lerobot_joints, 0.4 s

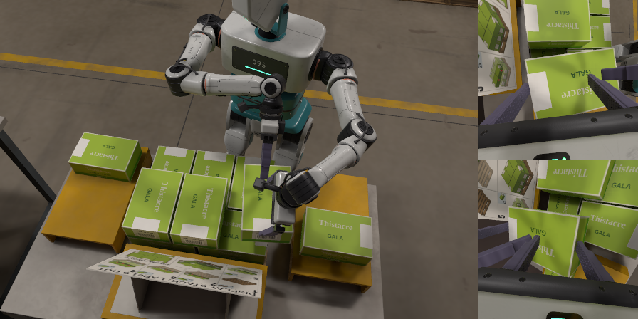R joints 96 -9 -76 90 -114 97 164, 444 158 1102, 49 17 -86, -80 -31 -52, 81. L joints 96 30 -72 49 -78 108 -41, 572 218 1102, -13 -34 -93, -90 -35 25, 128. Torso joints 389. Base. Camera 1051 356 2068, -51 -24 -82, -44 90 1
{"right_j1.pos": 96.4, "right_j2.pos": -8.7, "right_j3.pos": -75.7, "right_j4.pos": 90.4, "right_j5.pos": -114.5, "right_j6.pos": 97.0, "right_j7.pos": 164.1, "right_grip.pos": 63, "left_j1.pos": 95.9, "left_j2.pos": 29.6, "left_j3.pos": -71.9, "left_j4.pos": 49.0, "left_j5.pos": -77.7, "left_j6.pos": 108.4, "left_j7.pos": -40.8, "left_grip.pos": 100, "t1.pos": 389.4, "forward.pos": 0.0, "left.pos": 0.0, "turn_left.pos": 0.0}

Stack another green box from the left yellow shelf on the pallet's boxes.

{"right_j1.pos": 96.7, "right_j2.pos": -8.7, "right_j3.pos": -76.4, "right_j4.pos": 90.5, "right_j5.pos": -117.5, "right_j6.pos": 95.9, "right_j7.pos": 165.6, "right_grip.pos": 60, "left_j1.pos": 95.5, "left_j2.pos": 29.8, "left_j3.pos": -71.4, "left_j4.pos": 49.3, "left_j5.pos": -75.9, "left_j6.pos": 110.0, "left_j7.pos": -40.1, "left_grip.pos": 99, "t1.pos": 389.7, "forward.pos": 0.0, "left.pos": 0.0, "turn_left.pos": -4.5}
